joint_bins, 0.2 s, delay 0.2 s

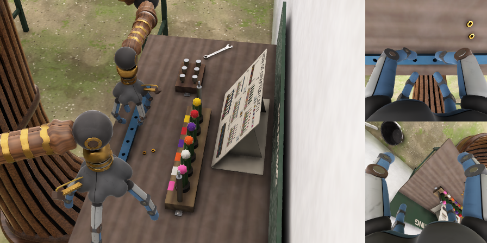R joints 86 94 -82 104 96 -97 -72, 557 -594 381, 0 0 -100, 0 100 0, 195, tips 0 -110 179, 109 0 179, 0 109 179, -109 0 179. L joints 41 61 -110 129 -125 94 47, 423 49 67, 0 0 -100, 71 -71 0, 72, tips 0 46 179, 46 0 179, 0 -46 179, -45 0 179. Torso joints 416. Base. Camera 859 -1196 1328, -13 69 -71, 99 17 -2

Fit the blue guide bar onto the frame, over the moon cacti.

128 128 128 128 128 128 128 255 128 128 128 128 128 128 128 128 128 128 128 128 128 128 128 128 128 128 128 93 128 128 128 128 128 128 128 128 128 128 128 128 128 128 128 128
